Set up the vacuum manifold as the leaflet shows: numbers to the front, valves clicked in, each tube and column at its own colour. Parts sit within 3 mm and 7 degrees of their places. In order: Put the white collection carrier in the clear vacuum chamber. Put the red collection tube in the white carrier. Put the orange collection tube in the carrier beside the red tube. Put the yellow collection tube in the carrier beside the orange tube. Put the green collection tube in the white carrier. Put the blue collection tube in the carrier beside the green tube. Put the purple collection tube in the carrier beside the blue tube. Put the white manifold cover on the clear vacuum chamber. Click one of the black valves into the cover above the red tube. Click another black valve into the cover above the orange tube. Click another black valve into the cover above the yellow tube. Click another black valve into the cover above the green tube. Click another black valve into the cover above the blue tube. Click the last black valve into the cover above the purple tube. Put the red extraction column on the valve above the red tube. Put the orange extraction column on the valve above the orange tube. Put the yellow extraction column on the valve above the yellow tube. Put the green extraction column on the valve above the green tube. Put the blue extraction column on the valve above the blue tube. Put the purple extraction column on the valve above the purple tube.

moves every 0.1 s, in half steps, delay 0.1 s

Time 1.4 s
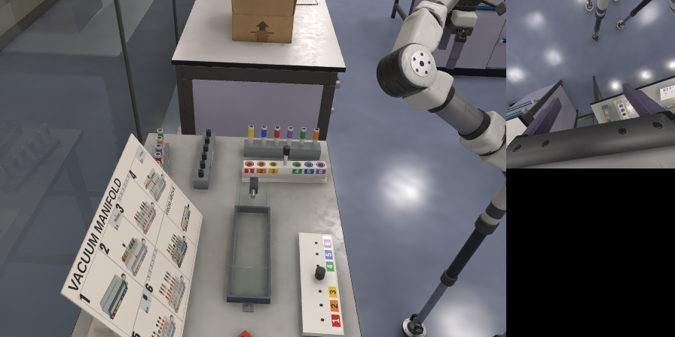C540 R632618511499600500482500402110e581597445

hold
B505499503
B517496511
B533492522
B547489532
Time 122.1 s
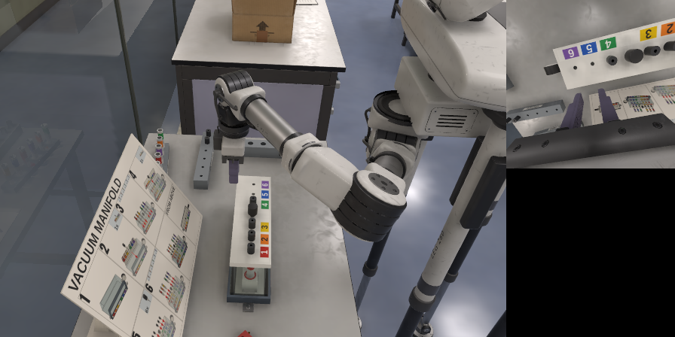C540 R493666441499600500498500400028e547616369

R459538600
R463536602
R466532604
R468530605
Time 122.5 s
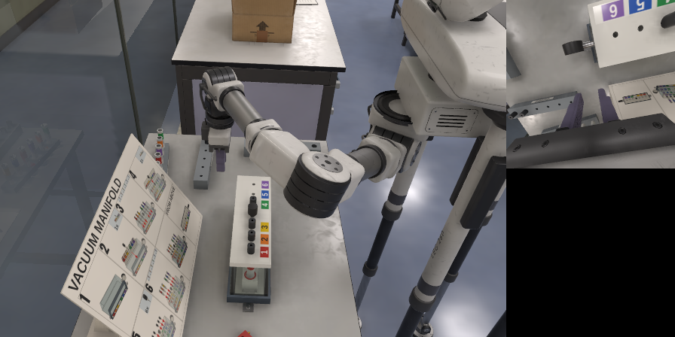C540 R485673461499600500498500400028e529617381

R470530606
R472528605
R474528606
R473526608
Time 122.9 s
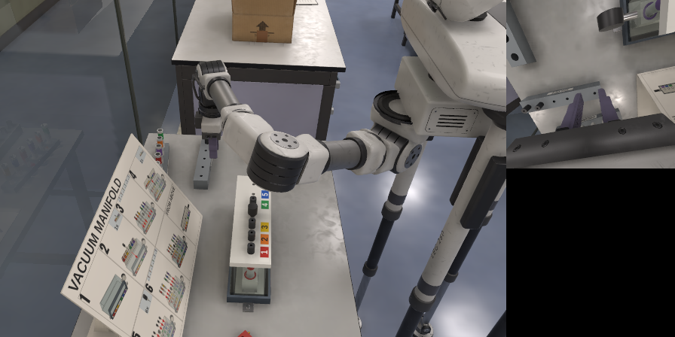C540 R479679482499600500498500400028e513618398

R473526608
R476526607
R478526603
R481528596500500500500
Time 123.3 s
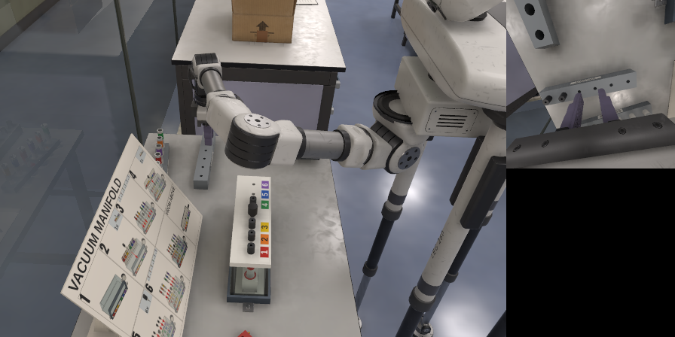C540 R473684504499600500498500400028e503622417

R485526571
R491524543
R495514518
hold
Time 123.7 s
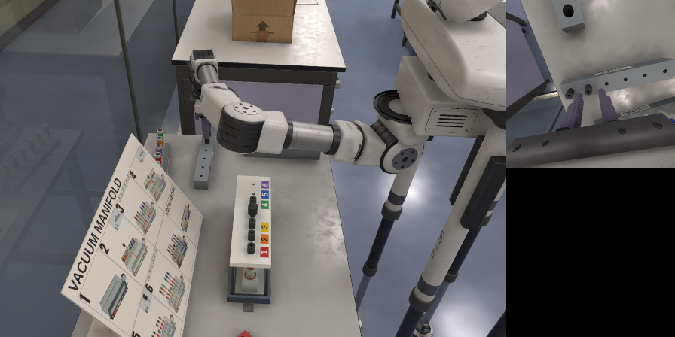C540 R471689519499600500498500400028e498625432

hold
hold
R499514497
R501528498
R501538498
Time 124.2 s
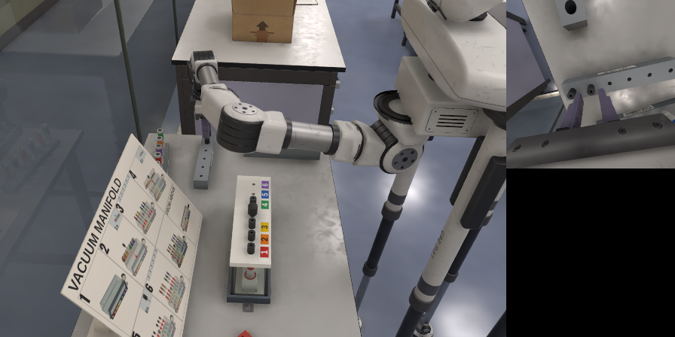C540 R470690519499600500498500400028e498626433

R500536500
R500524500
hold
hold
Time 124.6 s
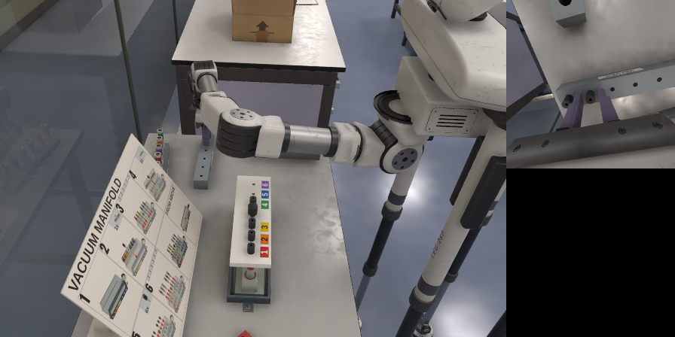C540 R470697519499600500498500400028e498629433

R500500500500500500472
R500500500
hold
hold
hold
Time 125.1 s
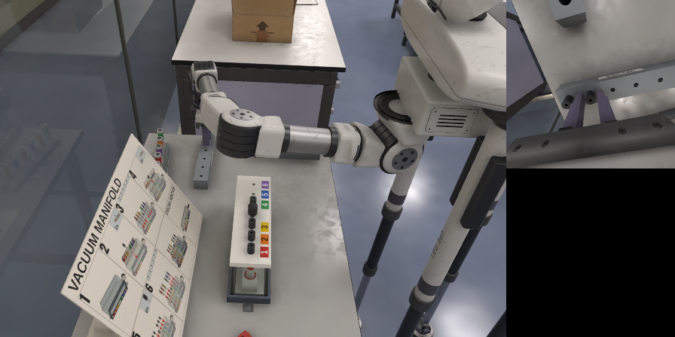C540 R470697519499600500498500400016e498629433

hold
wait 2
R500482500
R500460500
R498426499
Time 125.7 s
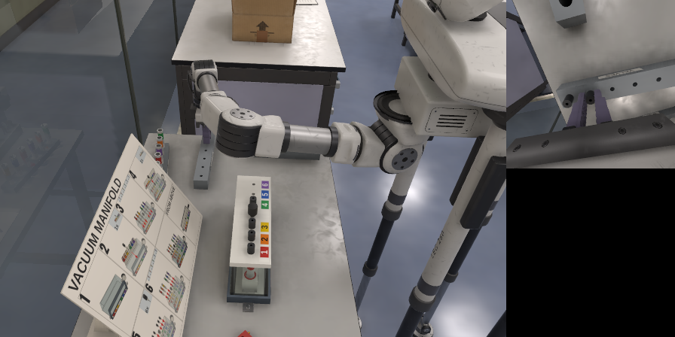C540 R470695519499600500498500400015e498629433

R500404496
R507392479e517442480
R517398459e524442458
R529418432e531450433
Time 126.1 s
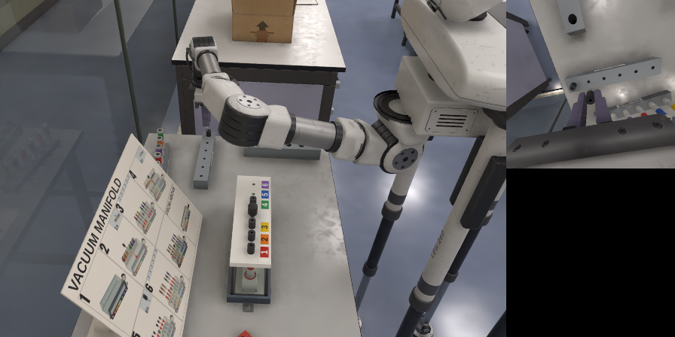C540 R471676517499600500498500400015e500620431

R538442409
R544466394
R546480391
R548488390
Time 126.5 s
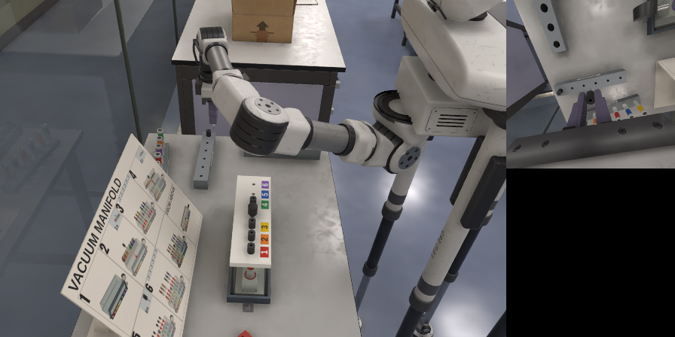C540 R479665499498600500498500400015e507612415

R548490390
R547492389
R547492389
R549492388
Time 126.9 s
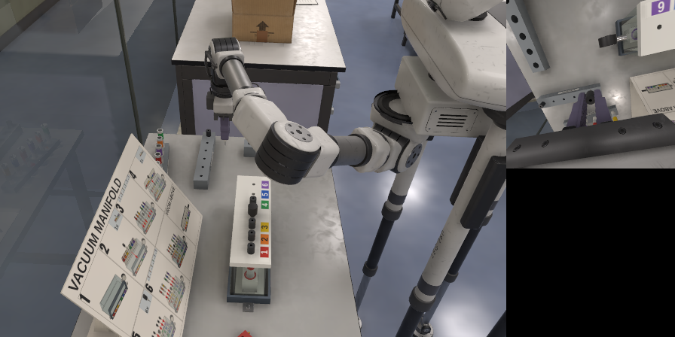C540 R488663477499600500497500400015e519612394

R549492388
R547494389
R547494389e601520422
R546496391e604526430
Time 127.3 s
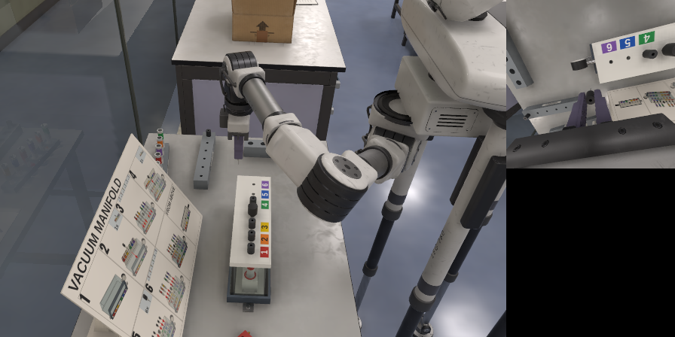C540 R497662457499600500498500400015e536615376

R545498397e603528441
R533508423e579528457
R520514452e549520476
R507514479
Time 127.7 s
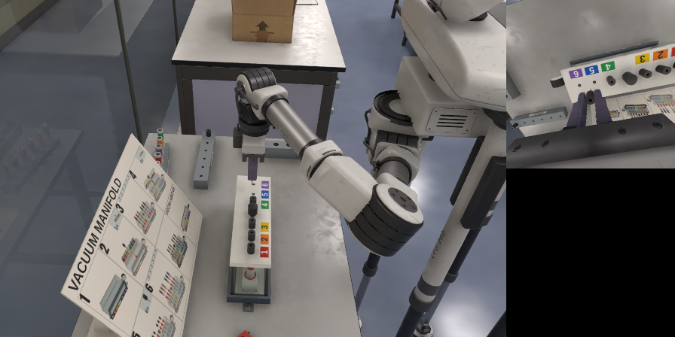C540 R505662436499600500498500400015e556620364

hold
R500504500
hold
R500500500
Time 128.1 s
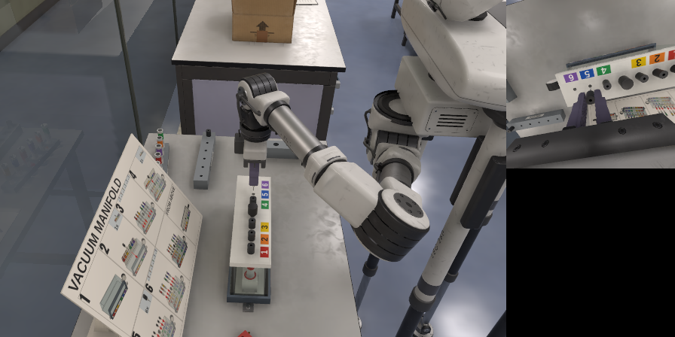C540 R506664435500600499498499400015e558622362

hold
hold
hold
R499512502
R501524503
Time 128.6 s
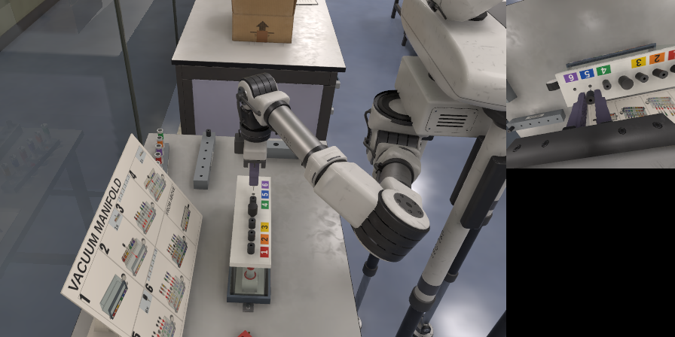C540 R506664435500600499498499400015e558622362

R501532503
R500530500
R500526500
R500520500
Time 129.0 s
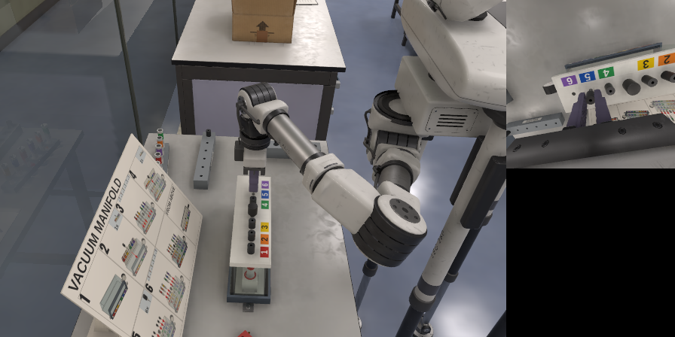C540 R506670435500600499498499400015e558624362

R500512500
hold
R500500500
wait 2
R500512500
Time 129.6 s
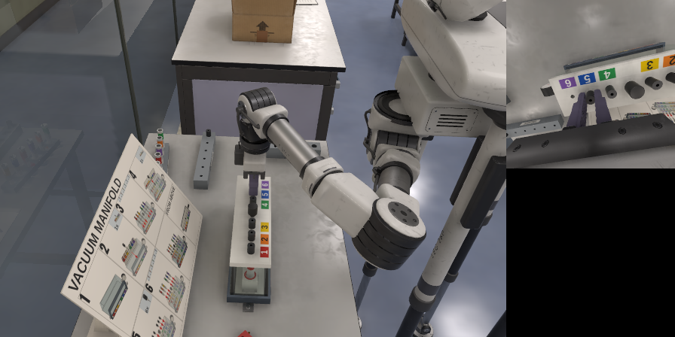C540 R506672435500600499498499400015e558626362

R500524500
R500526500
R500522500
R500514500
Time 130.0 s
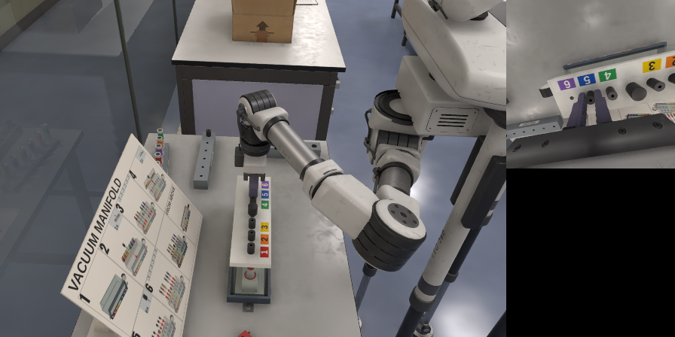C540 R506673435499600499498499400015e558626361

R500504500
R500498500
R500496500
hold
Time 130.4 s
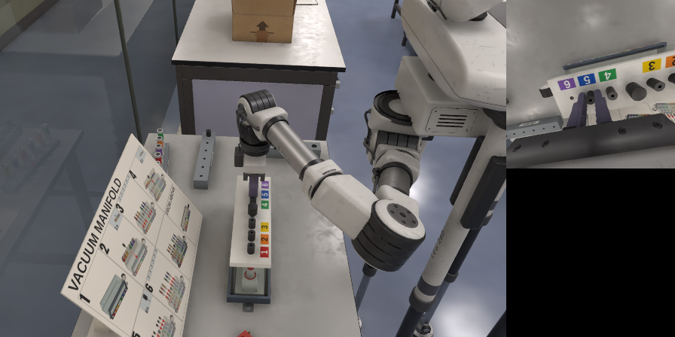C540 R506673435500600499498499400015e558626361

R500496500
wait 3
R500500500
R500504500500500500510
R500504500500500500506
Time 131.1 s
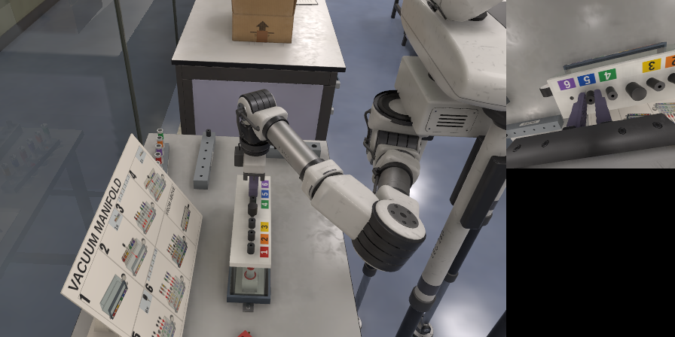C540 R506673435500600500498500400015e558626361

hold
hold
hold
R502500501
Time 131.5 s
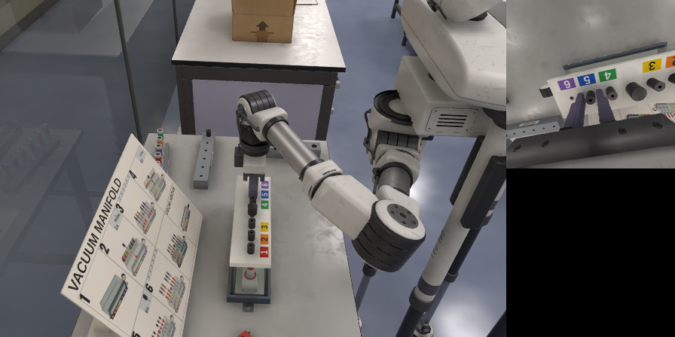C540 R506673435500600500498500400021e558627361

hold
hold
hold
R500484500
R497466501500500500507
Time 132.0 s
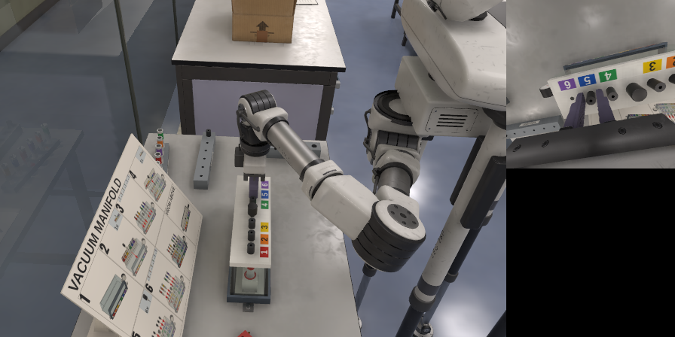C540 R506673435500600500498500400021e558627361

R491436504
R480424512
R459454535e450460531
R441500562
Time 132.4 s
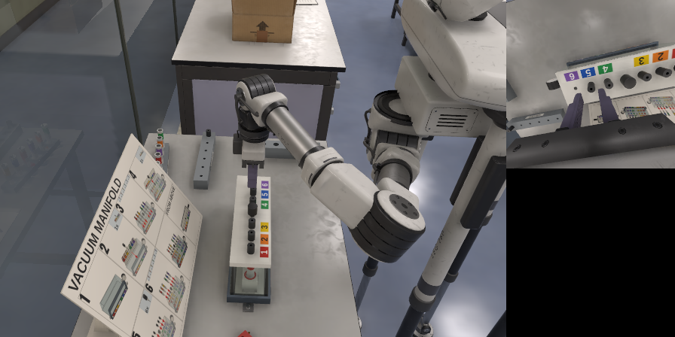C540 R504662436499600500498500400028e556621363

R437534582
R444542590
R453544595
R457540600
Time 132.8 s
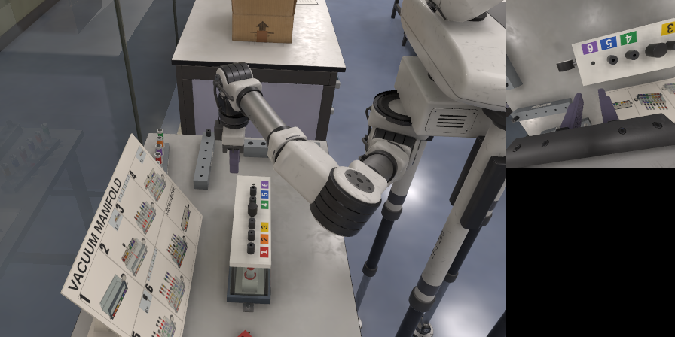C540 R493665450500600500498500400028e539618373

R460538603
R463534602
R466532604
R468532605
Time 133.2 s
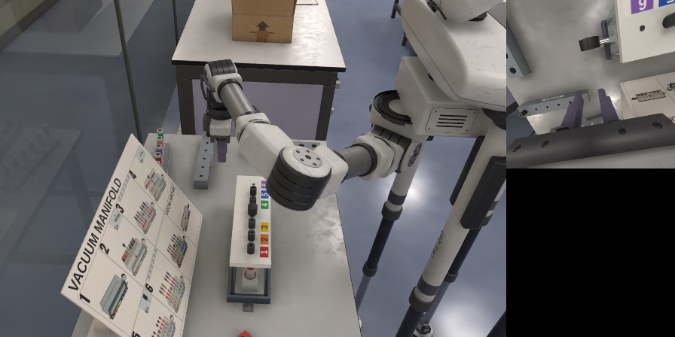C540 R486672468500600500498500400028e522619387

R471530609
R471528607
R472528610
R475528609
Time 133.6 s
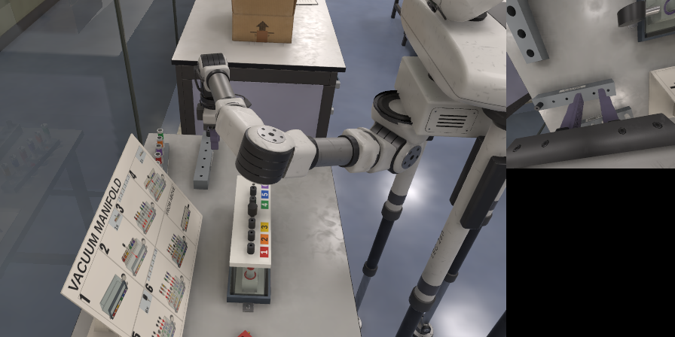C540 R479678492500600500498500400028e508621405

R475528609
R476526607
R479528606
R480528600
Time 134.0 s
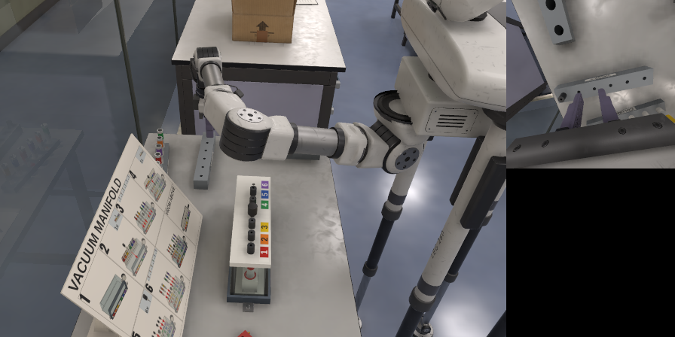C540 R474684513500600500498500400028e500624426

R486528574
R490524545
R495516518
hold
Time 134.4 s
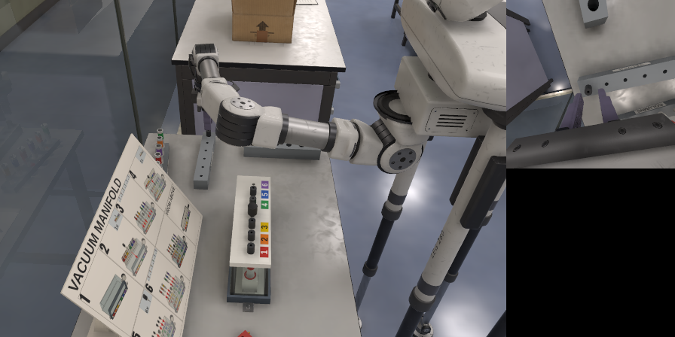C540 R471689529499600500498500400028e497628441

hold
hold
R500514500
R502528501
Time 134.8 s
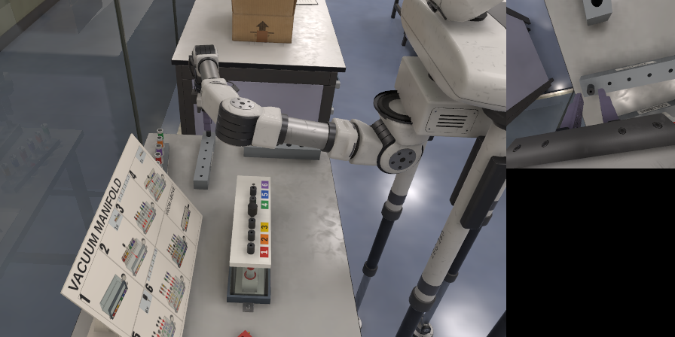C540 R471690529499600501498500400028e497628442

R503538499
R502536501500502500500
R500524500
hold
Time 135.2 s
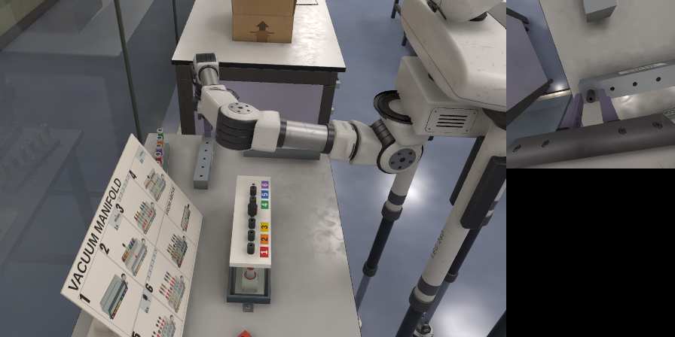C540 R471697529499600500497500400028e496631442

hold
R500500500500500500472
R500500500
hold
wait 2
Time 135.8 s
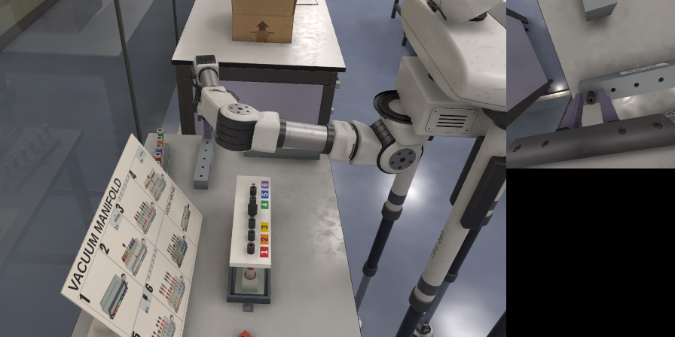C540 R471697529499600500497500400024e496632442

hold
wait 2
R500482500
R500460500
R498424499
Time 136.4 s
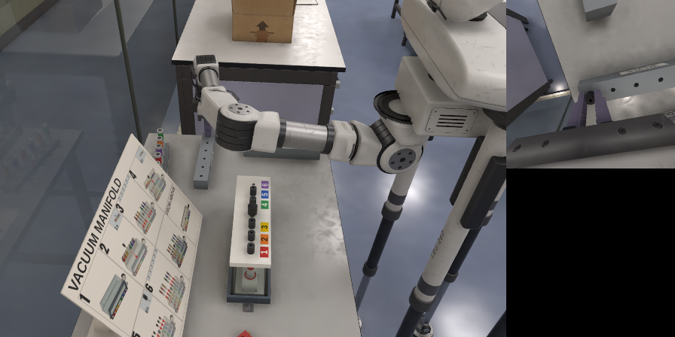C540 R471696529499600500497500400015e496631442

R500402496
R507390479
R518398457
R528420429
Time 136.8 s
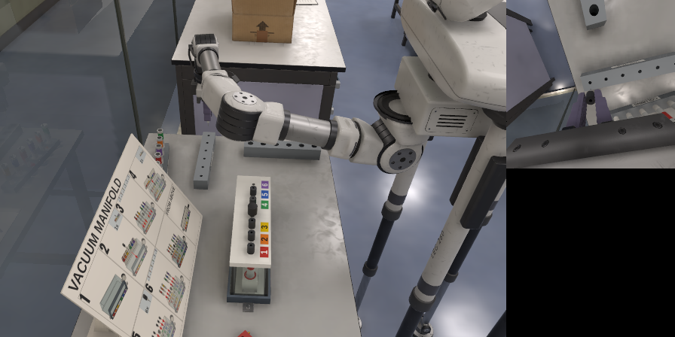C540 R471681529499600501497501400016e498623440

R539444408
R544466394
R547478389
R547488389
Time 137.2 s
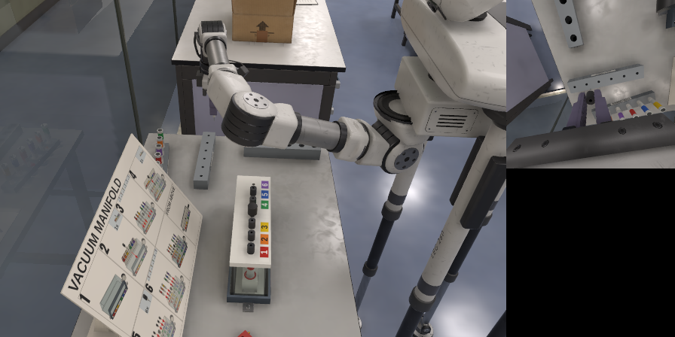C540 R478666511498600501497501400015e503615423

R547492387e552490392
R547492387
R547492387
R547492389
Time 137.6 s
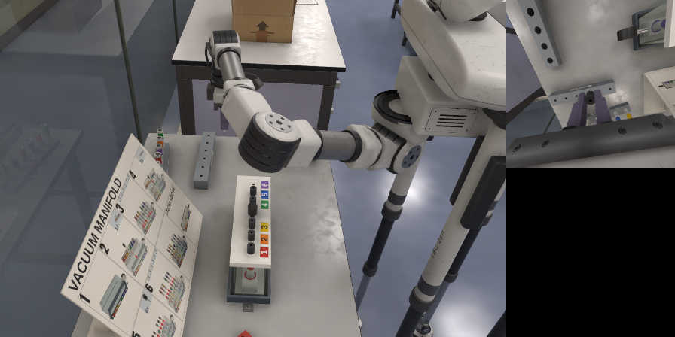C540 R486664492498600500497500400015e513614401

R545494388
R547492387
R547494387
R547496389
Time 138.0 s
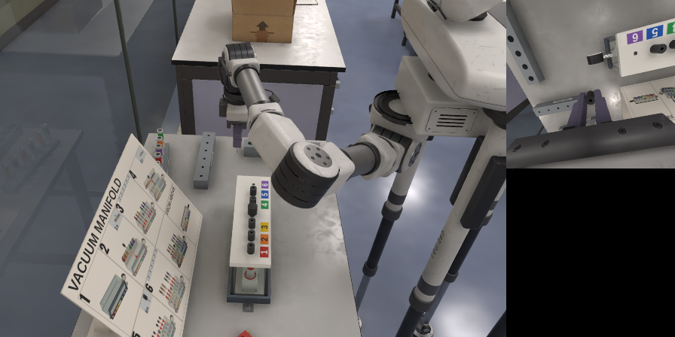C540 R495662469499600500497500400014e528616382

R543500396
R533508420
R521514450
R509514478
